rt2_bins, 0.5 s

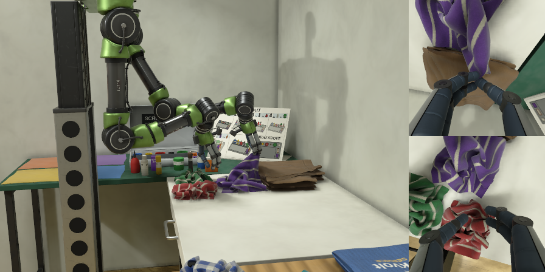R 403 -87 917, 24 1 -97, 46 -88 11, 30, tips 0 -24 146, 12 23 147, -12 23 147. L 618 45 934, 31 -1 -95, -12 99 -5, 0, tips 0 6 145, 12 -4 144, -12 -6 147. Base. Camera 161 -1779 1326, 13 98 -17, 99 -13 -2

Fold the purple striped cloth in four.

0 128 128 128 128 128 128 195 128 128 128 128 128 128 128 128 128 132 137 156 119 108 151 255 128 128 128 128 128 128 128 128 128 128 128 128
